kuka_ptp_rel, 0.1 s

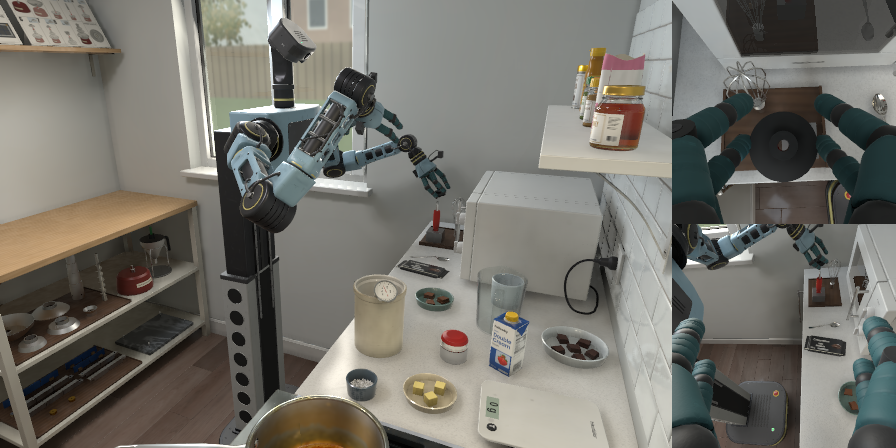R joints 54 46 -15 116 124 -90 71, 364 -106 501, -11 87 -48, 99 6 -12, 112, tips 19 -66 131, 19 66 131, -19 66 131, -19 -66 131. L joints -23 43 36 117 -122 71 -99, 449 472 203, 64 -4 -77, -7 -100 0, 44, tips 19 30 131, 19 -30 131, -19 -33 132, -19 33 131. Torso joints 887. Base. Camera 738 -1212 650, -37 87 -33, 92 39 -1

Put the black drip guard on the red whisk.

L: PTP_REL {A1 0.10, A2 0.12, A3 -0.47, A4 0.23, A5 -0.32, A6 -0.10, A7 0.53}
L: GRIP(43.5)
L: SET_middle({middle_x 0.0, middle_y 1.1, middle_z 0.0})
